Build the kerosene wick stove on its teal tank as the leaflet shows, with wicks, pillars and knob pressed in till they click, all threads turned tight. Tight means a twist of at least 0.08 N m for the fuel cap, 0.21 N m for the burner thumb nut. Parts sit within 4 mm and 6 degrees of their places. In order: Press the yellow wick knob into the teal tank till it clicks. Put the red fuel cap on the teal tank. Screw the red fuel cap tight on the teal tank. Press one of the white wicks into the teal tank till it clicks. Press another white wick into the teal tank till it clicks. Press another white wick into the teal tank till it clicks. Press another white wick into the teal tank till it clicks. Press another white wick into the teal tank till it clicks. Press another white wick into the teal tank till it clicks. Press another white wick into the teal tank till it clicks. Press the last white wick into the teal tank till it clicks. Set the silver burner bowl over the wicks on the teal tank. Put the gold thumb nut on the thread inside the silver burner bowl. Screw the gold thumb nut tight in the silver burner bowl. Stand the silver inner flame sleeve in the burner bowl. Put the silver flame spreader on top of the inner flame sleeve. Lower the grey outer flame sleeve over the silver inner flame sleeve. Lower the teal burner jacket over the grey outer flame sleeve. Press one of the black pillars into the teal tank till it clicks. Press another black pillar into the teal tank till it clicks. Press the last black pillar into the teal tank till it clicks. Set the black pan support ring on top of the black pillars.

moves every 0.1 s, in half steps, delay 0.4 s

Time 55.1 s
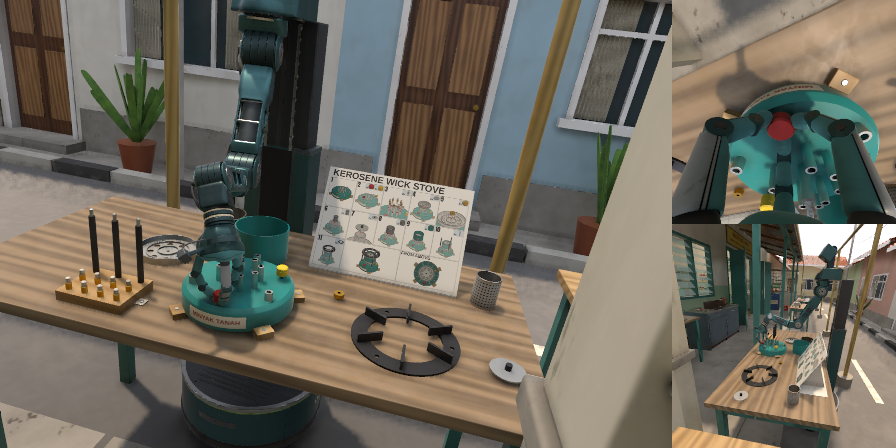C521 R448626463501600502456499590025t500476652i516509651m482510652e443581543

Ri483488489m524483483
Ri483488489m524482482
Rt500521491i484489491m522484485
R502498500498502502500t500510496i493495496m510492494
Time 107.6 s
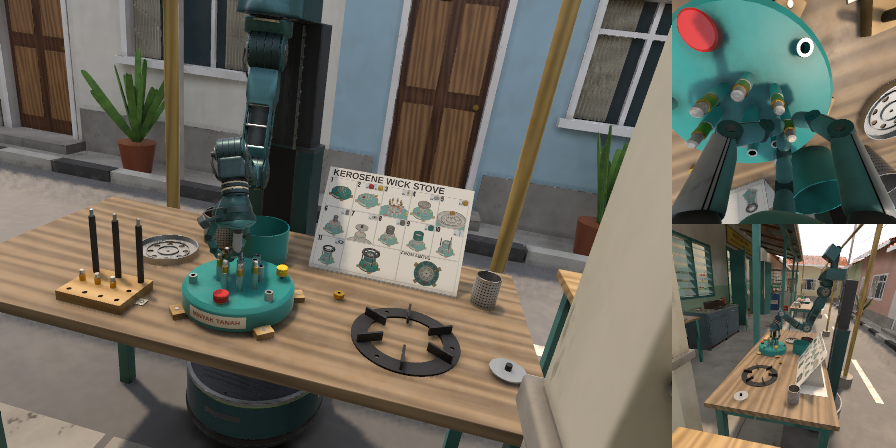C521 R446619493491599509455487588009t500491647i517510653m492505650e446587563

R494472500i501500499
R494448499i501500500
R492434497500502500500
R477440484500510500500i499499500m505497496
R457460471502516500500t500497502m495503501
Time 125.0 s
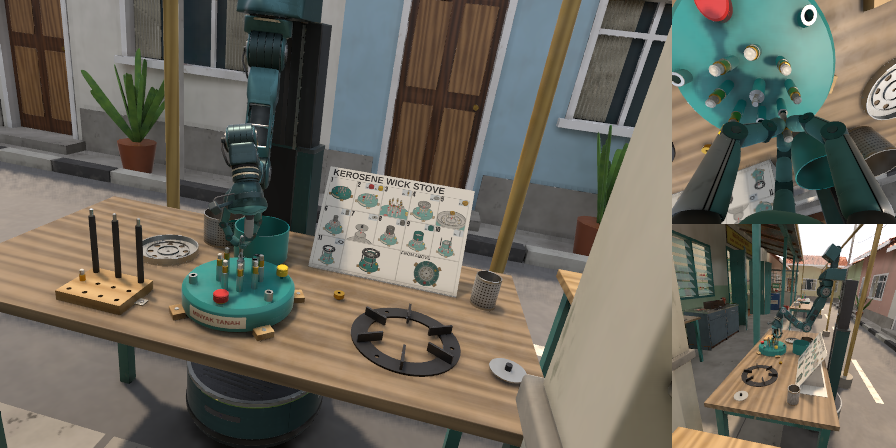C521 R453612498494599513458486589004t500493650i510506651m489506652e448587562

Rt499533473i454477445m547475436
R500500500t499533473i454477444m547475435
R500502500t499533473i454477444m547475435
R500510500t499533473i454477444m547475435
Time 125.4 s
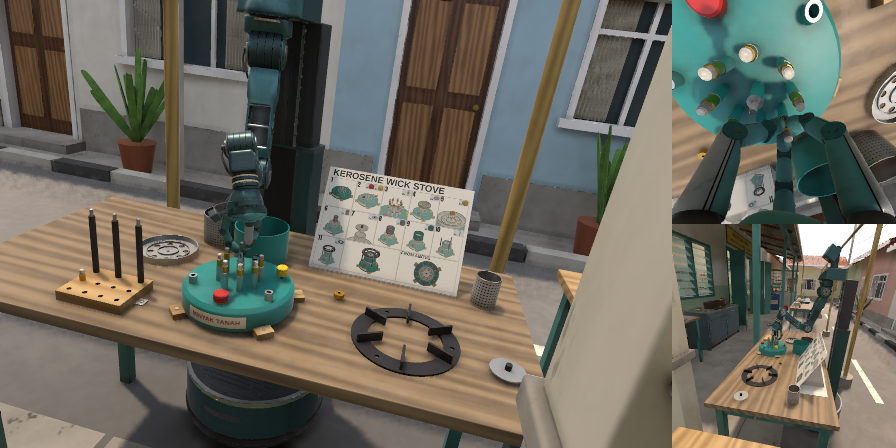C521 R453616498494599512457487590004t500493650i510506651m489506651e448588565

R500520500t499533473i454477444m547475435
R500526500t499533473i454477444m547475435
R500528502t499533474i454477445m547475438
R500534502t499532474i454478445m547475439
R500538502t500536467i456475446m546473445
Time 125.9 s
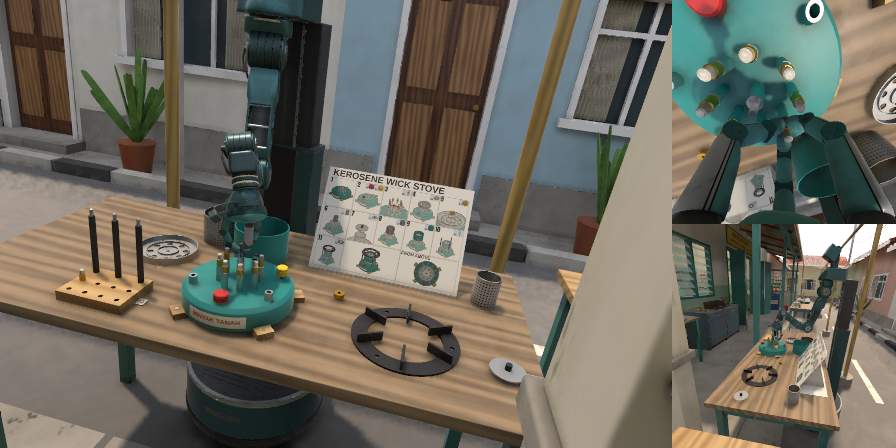C521 R453617498494599512457487590004t500493650i510506651m489506651e448588565

hold
R497532508t500531472
hold
hold
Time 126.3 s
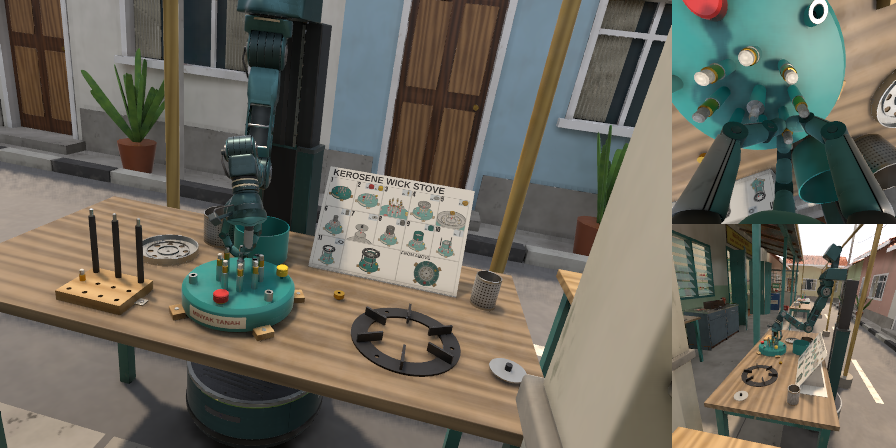C521 R453618497494599510458488590004t500494649i510506650m489507650e448588566

R497516510t500517488i472484478m530483478
R497504510t500501500i499500500m501500500
R497500510t500499500i501500500m499500500
Rt500499500i501500500m499501500
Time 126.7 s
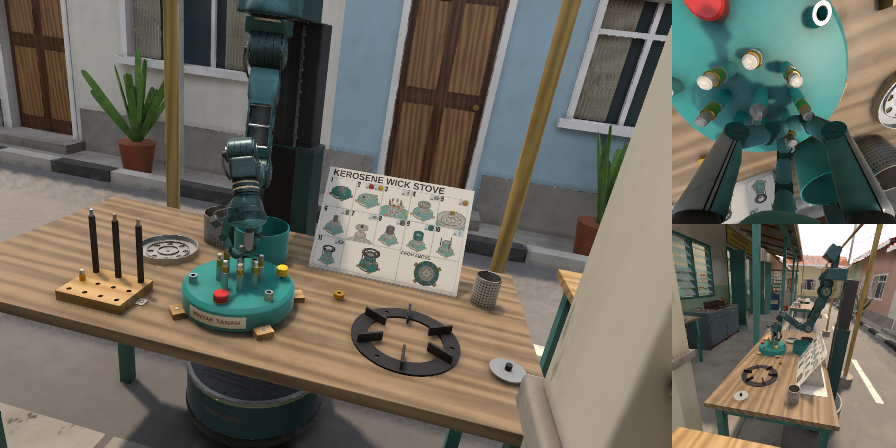C521 R453619497494599511458488590002t500498646i510506650m488507650e448588565

Rt500499499i500500499m499500499
Rm500500499
hold
Rt500503498
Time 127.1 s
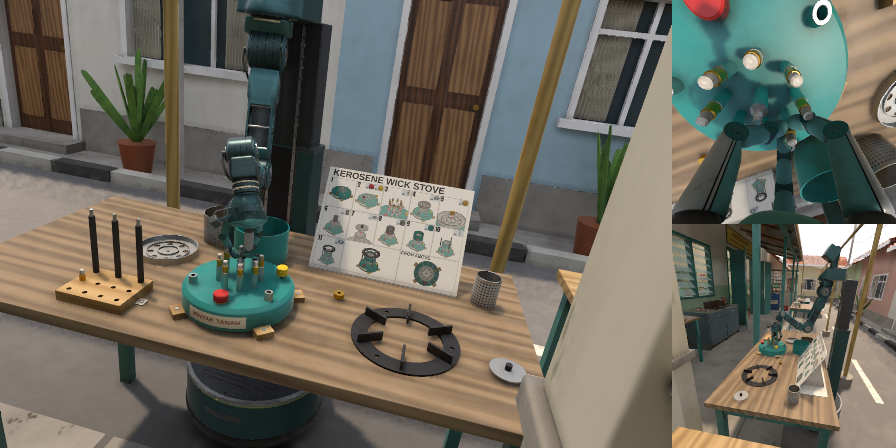C521 R453619497494599512458487590006t500496648i512507651m487508651e448588565

R498502504
R498490504t500504498
R498476504t500503498i500500499
R498454504m499500500
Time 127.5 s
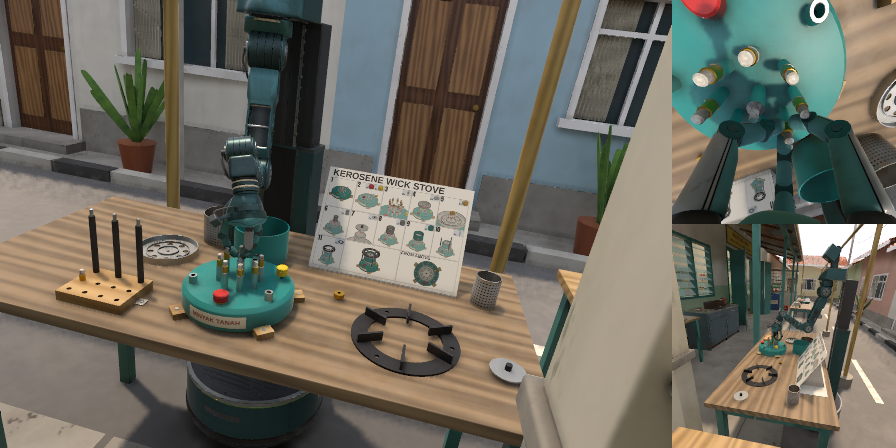C521 R453619497494599512458487590009t500492648i513508651m486508651e448588566

R498436502t500504497
R492424495500504500500t500504497i500500501m501500500
R481426486500506500500t500495503i502501502m500500501
R459452465502512500500t500490505i502501502m499501501
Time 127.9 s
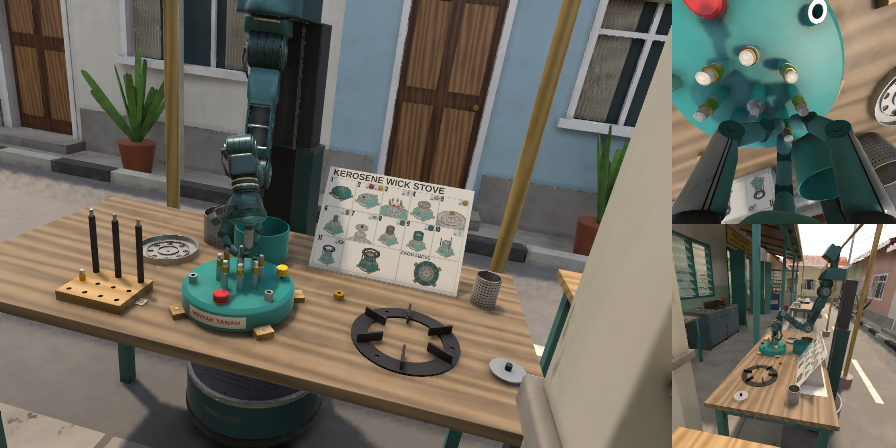C521 R453617497494599512457487590010t500492648i513508650m486508651e448588565

R435484447502518500500t500489505i503501501m498501501
R418510435502522502500t500492504i502501501
R412522429500522502500t500495503m499501501
R408528429500522502500
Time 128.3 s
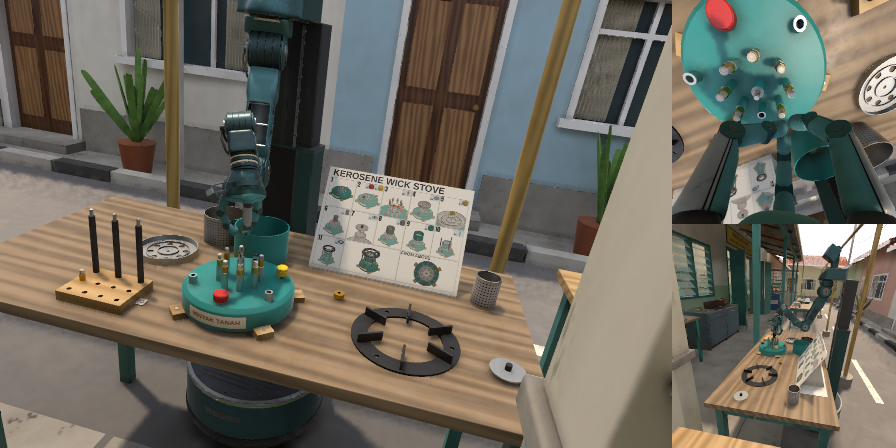C521 R451603497495599512459487590008t500494646i514508651m486508651e448585557

R404530432500522500500t500498500
R399530442498522500500t500499500
R394532453498522502500i501500500
R389532469498522502500
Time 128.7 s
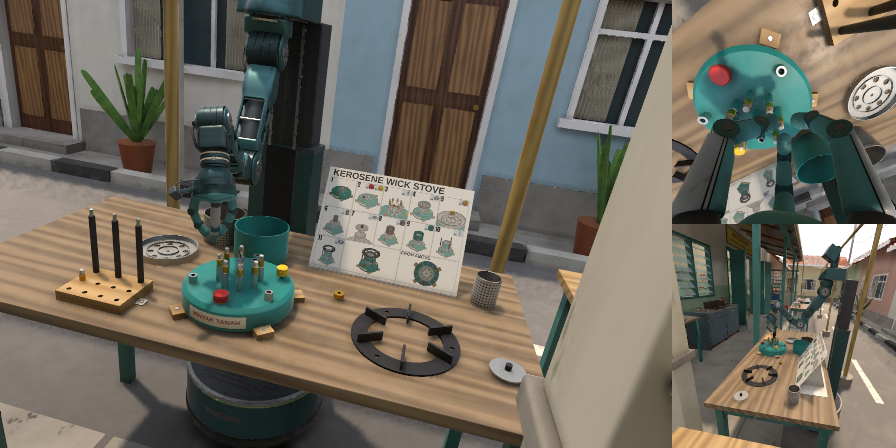C521 R436602484496599514472485595019t500482652i516509652m484509652e441579548

R386532483498524502500
R384532500498524502500
R385532514500524502500
R386532526500524500500
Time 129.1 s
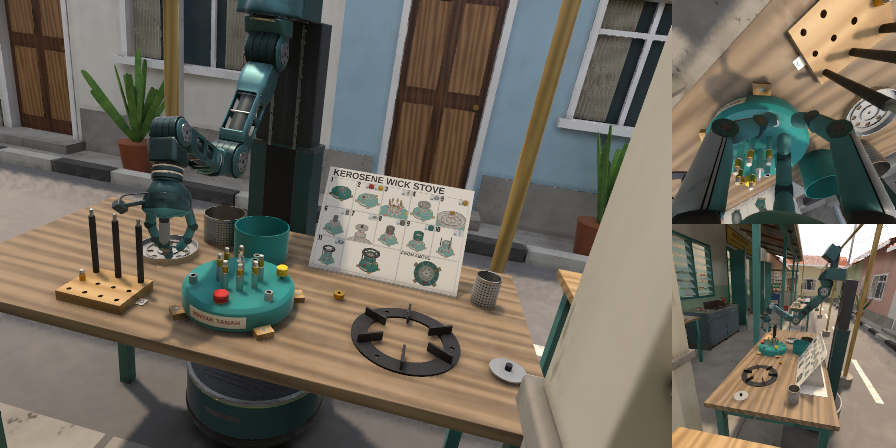C521 R419608474498599515486485598021t500481652i516509652m483510652e432572540

R388530533500524500500
R391530537500524502500
R399530537500522502500
R423538537500518502500
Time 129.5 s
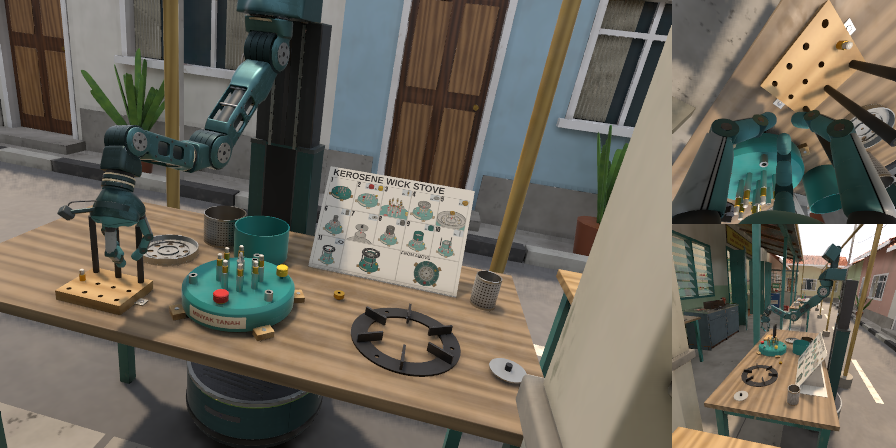C521 R393615472501599516504484599022t500481653i517510652m483510652e422567538

R451546536498514502500
R480554526
R495554512t500503500i498499500m502499500
R502546502t500505500i496498500m504497500
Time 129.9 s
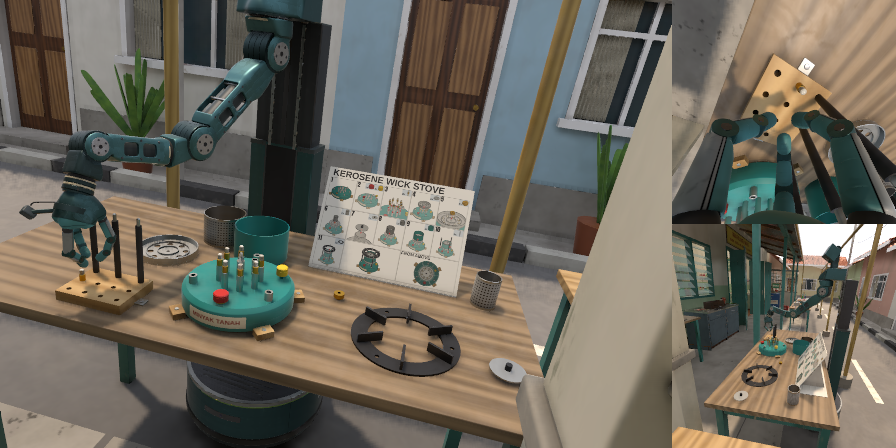C521 R371621479503599516521484596022t500481653i517510652m483510652e411563540

R500534498500500500500t500505500i496498500
R500520498t500505500i496497500m505497500
Rt500505500i496497500m505497500
Rt500505500i499500500m501500500
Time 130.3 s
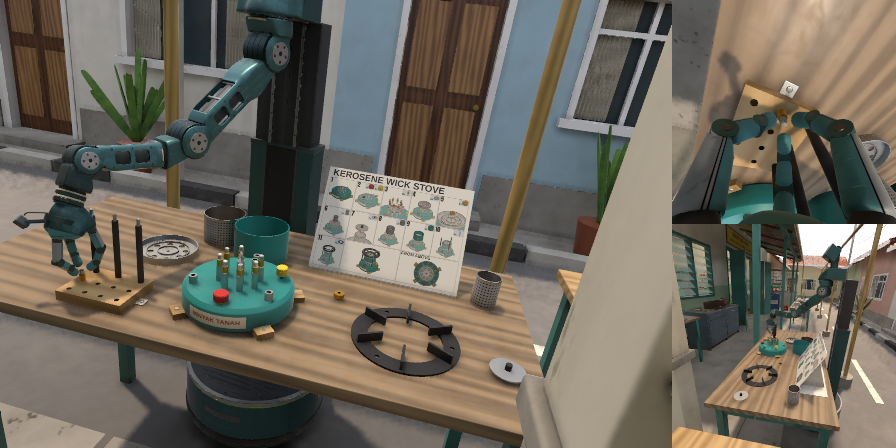C521 R364632484504599515527484595021t500481653i516509652m484509653e408564543

Rt500508496i488493493m512493493
Rt500525483i468481473m533481472
Rt500537468i455474449m545474448
Rt500539463i454473441m547473439
